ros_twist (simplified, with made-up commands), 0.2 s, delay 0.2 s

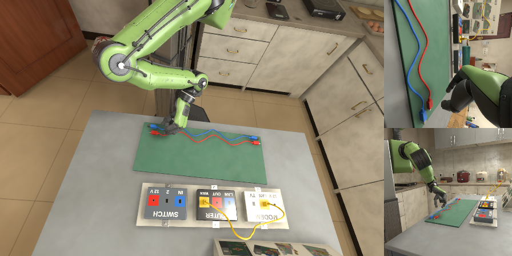R 79 -444 925, -62 -41 -67, 63 -77 -12, 11, tips 15 28 124, 15 66 125, 7 44 74, -10 40 66. Base. Camera 252 -754 1538, -11 50 -86, 91 40 12

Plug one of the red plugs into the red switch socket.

twist: {linear: {x: -0.009, y: 0.001, z: -0.005}, angular: {x: 0.00, y: -0.01, z: -0.07}}
gripper: {position: 0.012}
thumb: {thumb_x: 0.000, thumb_y: 0.000, thumb_z: 0.000}
index: {index_x: 0.000, index_y: 0.000, index_z: 0.000}
middle: {middle_x: 0.000, middle_y: 0.000, middle_z: 0.000}
ring: {ring_x: 0.000, ring_y: 0.000, ring_z: 0.000}
cmd_vel: {linear: {x: 0.000, y: 0.000}, angular: {z: 0.00}}
